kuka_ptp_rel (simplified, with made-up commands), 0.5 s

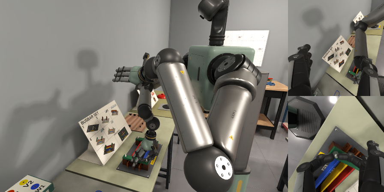R joints 58 17 -99 104 -74 -42 152, 360 -12 902, 14 5 -99, 92 35 14, 8, tips 0 -14 128, 23 85 142, 0 12 130, -23 78 145. L joints 41 49 -11 144 -69 0 162, 433 49 1381, 37 -85 -37, -88 -21 -42, 126, tips 0 76 145, 23 -74 147, 0 -74 147, -23 -74 147. Torso joints 932. Base. Camera 395 782 1548, -2 -95 -31, -100 2 1

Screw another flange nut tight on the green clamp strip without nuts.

R: PTP_REL {A1 3.36, A2 -0.36, A3 -2.00, A4 -1.24, A5 2.01, A6 7.20, A7 -19.08}
R: GRIP(12.2)
R: SET_thumb({thumb_x 0.0, thumb_y -5.5, thumb_z 0.8})
R: SET_middle({middle_x 0.0, middle_y 8.7, middle_z 2.5})
L: PTP_REL {A1 -0.03, A2 0.19, A3 0.29, A4 0.05, A5 0.04, A6 0.30, A7 0.12}
SET_torso({t1 -1.0})
